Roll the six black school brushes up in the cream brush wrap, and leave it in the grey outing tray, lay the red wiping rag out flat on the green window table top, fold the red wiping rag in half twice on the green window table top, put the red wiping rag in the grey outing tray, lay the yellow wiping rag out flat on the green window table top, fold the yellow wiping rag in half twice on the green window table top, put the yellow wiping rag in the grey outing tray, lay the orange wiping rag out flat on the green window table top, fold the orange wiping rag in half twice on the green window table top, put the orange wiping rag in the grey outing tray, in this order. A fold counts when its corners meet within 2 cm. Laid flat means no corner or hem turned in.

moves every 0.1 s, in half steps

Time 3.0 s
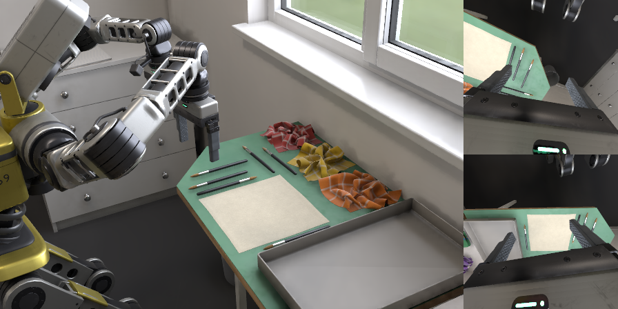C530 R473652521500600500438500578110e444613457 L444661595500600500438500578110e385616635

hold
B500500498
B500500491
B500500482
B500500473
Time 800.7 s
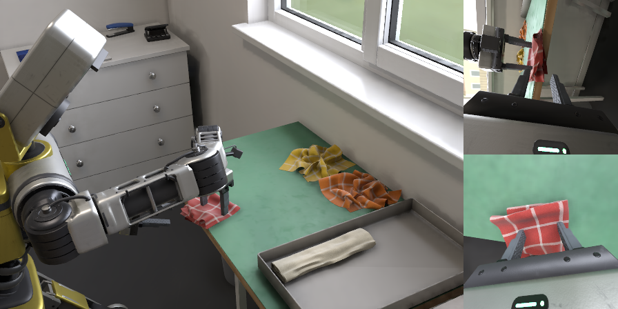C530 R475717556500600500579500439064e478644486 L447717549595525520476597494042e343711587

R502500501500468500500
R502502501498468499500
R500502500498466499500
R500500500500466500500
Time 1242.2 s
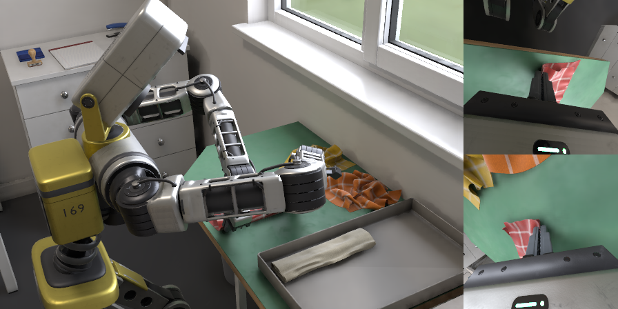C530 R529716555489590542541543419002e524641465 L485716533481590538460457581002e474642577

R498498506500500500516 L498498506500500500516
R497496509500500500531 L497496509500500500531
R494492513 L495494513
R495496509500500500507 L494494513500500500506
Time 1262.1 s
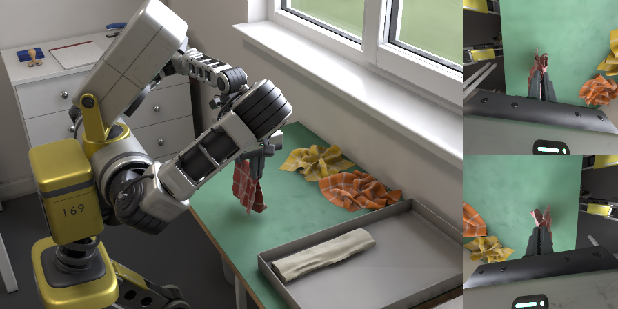C530 R504685544494599512411500455003e508603470 L494685563505599489590500544005e445634624

hold
hold
hold
hold
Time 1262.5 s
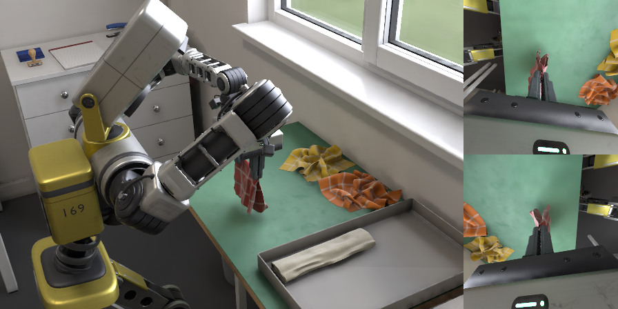C530 R504685544494599512411500455003e508603470 L494685563505599489590500544005e445634624

hold
hold
hold
hold
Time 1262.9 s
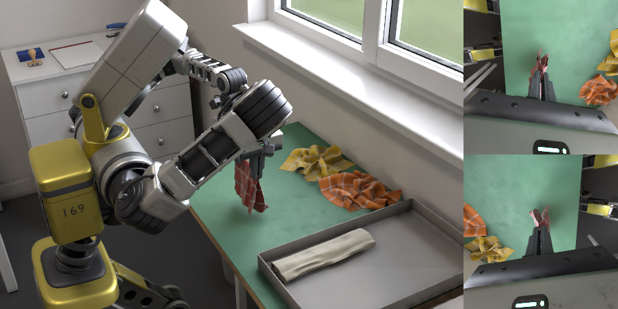C530 R504685544494599512411500455003e508603470 L494685563505599489590500544005e445634624

hold
hold
hold
hold
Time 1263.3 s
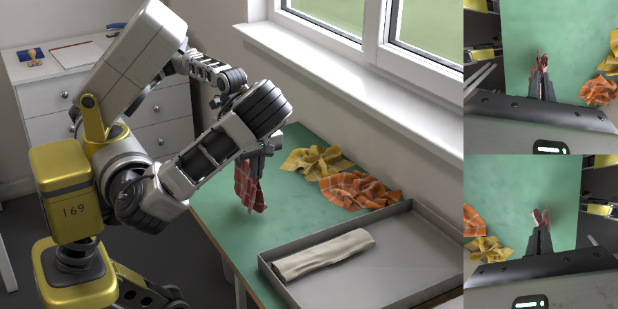C530 R504685544494599512411500455003e508603470 L494685563505599489590500544005e445634624

hold
hold
hold
hold
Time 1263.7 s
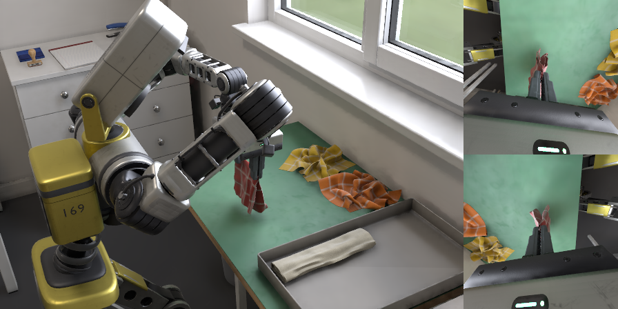C530 R504685544494599512411500455003e508603470 L494685563505599489590500544005e445634624

hold
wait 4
R503502492497494503500 L497500490497494503500
R503502486496488507500 L493498483496486507500
R504502482495484509500 L493500478494484511500
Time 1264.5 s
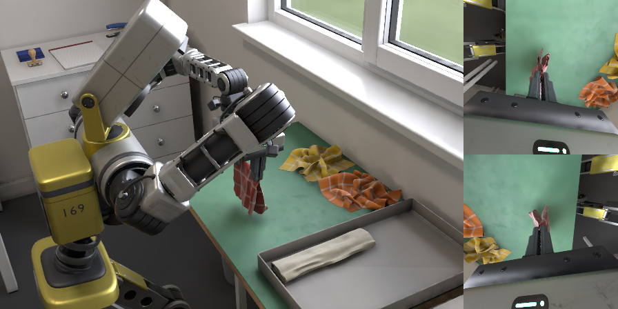C530 R505685542490599510414496450003e509605470 L494685561503599487587504550005e446634624

R503500484494484511500 L491500478494484511500
R501500484494484511500 L491500478493484508500
R501502484495484509500 L491500478493484508500
R501502484493486508500 L491500478492484510500
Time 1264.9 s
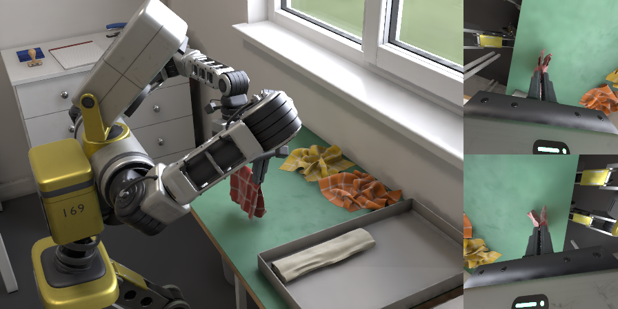C530 R505686539482598504421488440003e512608468 L492685556498598482580512559005e448635622

R503500484493486508500 L493500478492484510500
R503500484493484508500 L493500478493484508500
R501500484493484508500 L493502478493484508500
R501502484491484508500 L491502478493484508500
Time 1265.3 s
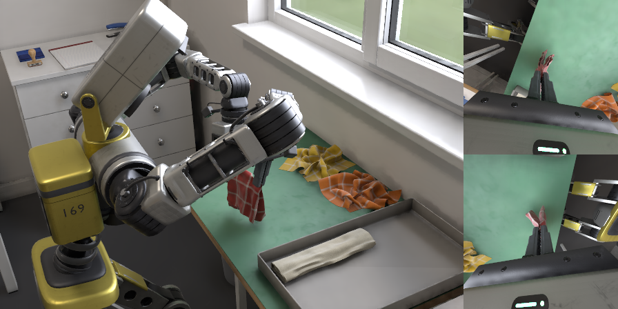C530 R505686535476597497429480433003e513611468 L490685551495597476571520567004e449635621

R503502484491484508500 L493500477493484508500
R503502484491484508500 L493500477493486508500
R501500485491484508500 L493500477491484508500
R501500485491484508500 L491500478491484508500e500500500
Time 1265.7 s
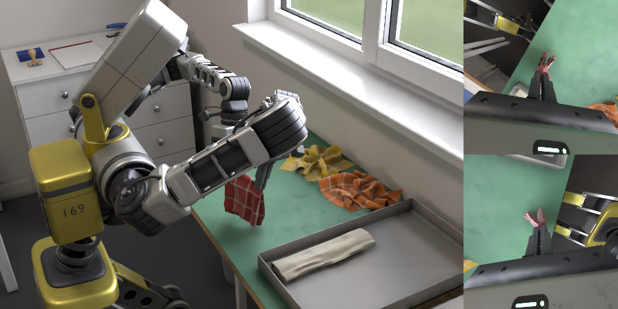C530 R506686532471595488439472426003e515613470 L489685546493595470562528574004e450636621

R501500485491484508500 L491500478491484508500e500498500
R501500484491484508500 L493500477491484508500
R501502485492484506500 L493502477489484507500
R503502486492484506500 L491502476490486505500
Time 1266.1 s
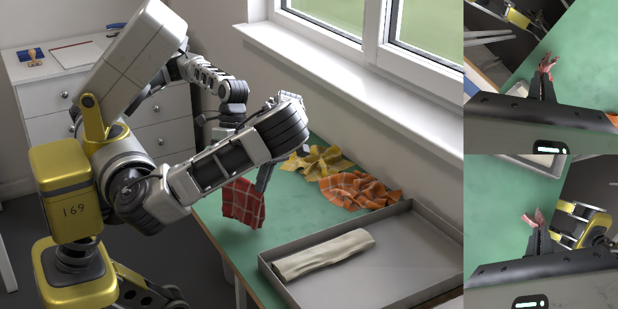C530 R506686529468592478449464422003e515614472 L488686541492592462551536578004e451637621

R501500485490484505500 L491500476490486505500
R501500485490484505500 L493500477490484505500
R501500485490484505500 L493500477489484507500
R501500485490484505500 L494500475490484505500
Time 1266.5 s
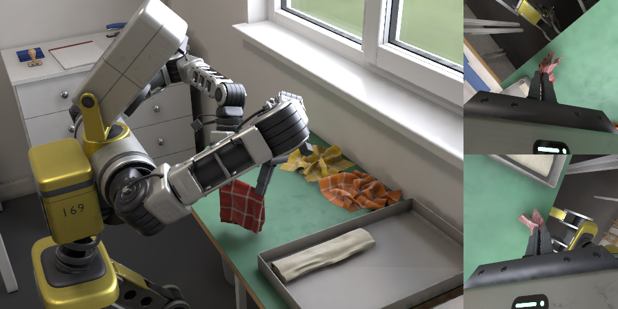C530 R506686526467589468460457419003e516616475 L487686536494589455540544580004e451639621

R500500487492486506500 L493500477490486505500
R501500492495492502500 L494500485495490502500
L498500495497496501500
L498500499
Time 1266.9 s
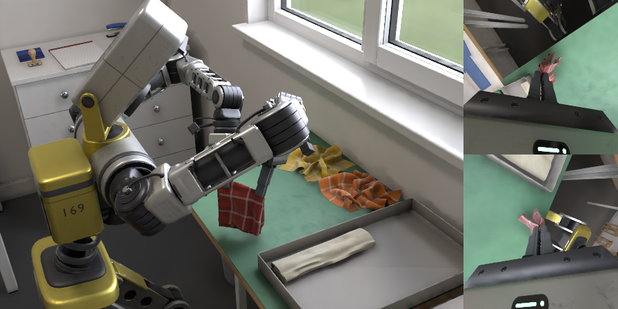C530 R506686525468587464465453419003e516616476 L486686533495587452535547581004e451639621

hold
hold
hold
hold
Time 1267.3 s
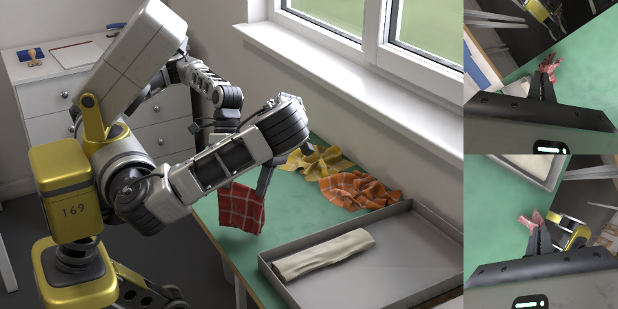C530 R506686525468587464465453419003e516616476 L486686533495587451535547581004e450639621

hold
hold
hold
hold
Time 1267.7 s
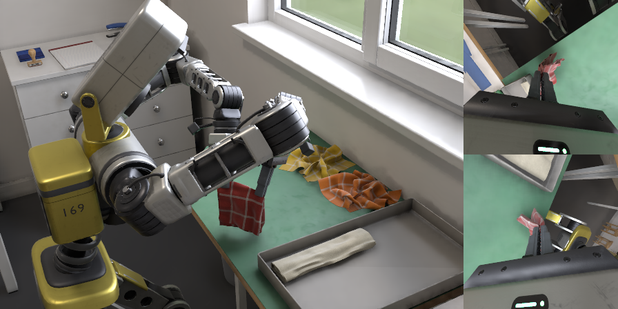C530 R506686525468587464465453419003e516616476 L486686533495587451535547581004e450639621

hold
hold
hold
hold
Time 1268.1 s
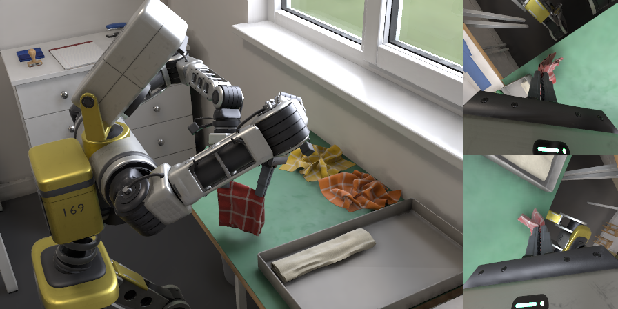C530 R506686525468587464465453419003e516616476 L486686533495587451535547581004e450639621

R501506503497500501500 L501506503499500502500
R504512506 L502512507497500503500
R505516510495498502500 L502516511495500502500
R506516515 L506514515496500501500
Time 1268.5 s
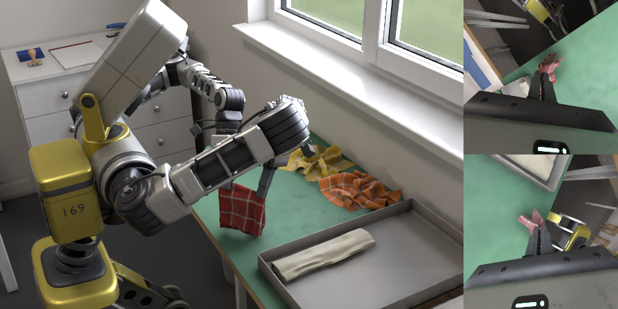C530 R507689526467586461466451420003e516618479 L486688535494586449534549580004e450642622

R509516518496500501500 L506516519496500501500
R512516521496500501500 L509516524497502503500
R514516528 L511518529
R514518532 L514518532499500502500
